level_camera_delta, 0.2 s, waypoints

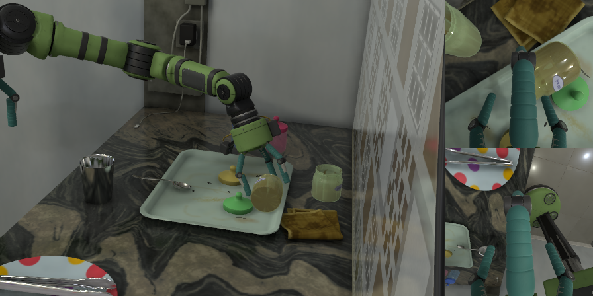R -384 352 873, 0 100 0, -84 0 -55, 102. L 134 561 1152, 40 86 -33, -31 -21 -93, 91. Camera 594, 2 38 92, 100 -5 0

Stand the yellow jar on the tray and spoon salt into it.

R500500500 L500500499500500500462
